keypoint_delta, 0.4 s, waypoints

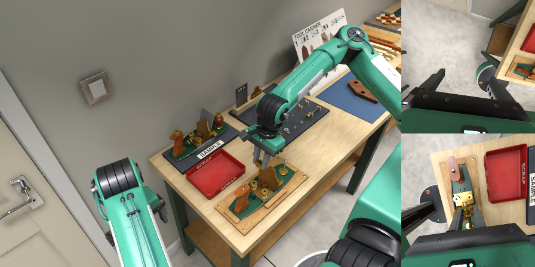R 132 743 630, -13 99 -11, -65 0 76, 25. L -189 635 337, 0 100 0, 72 0 70, 110. Base. Camera 894, -6 69 73, 100 9 0

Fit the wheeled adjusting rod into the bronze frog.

R475516457483500518515500481 L500500500500500499500500499 B500500500
